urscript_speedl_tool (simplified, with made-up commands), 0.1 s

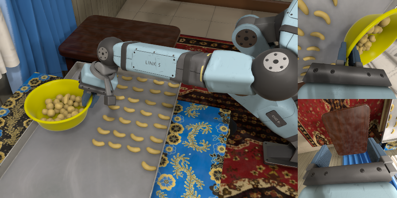R 57 350 1129, 0 100 0, -29 0 -96, 94. L -176 584 652, -46 88 -9, -87 -47 -16, 10. Camera 683, 0 67 75, 100 0 0

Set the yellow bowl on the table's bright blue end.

right: speedl(in_tool([-0.004, -0.009, 0.000, 0.00, 0.00, 0.01]), a=5)
right: rq_move(0)
left: speedl(in_tool([0.081, -0.160, -0.085, 0.00, 0.00, 0.01]), a=5)
left: rq_move(237)
